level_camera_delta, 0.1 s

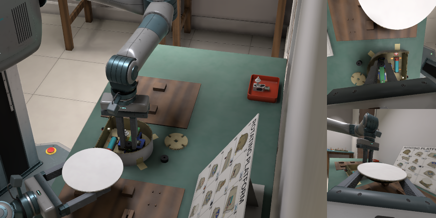R -202 996 973, 82 0 57, 57 0 -82, 114. L -121 1039 1137, 1 100 0, -99 1 14, 22. Base. Camera 1093, -1 63 78, 100 2 0

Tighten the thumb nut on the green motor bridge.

R501500500500500500497 L500500500501499501511 B500500500
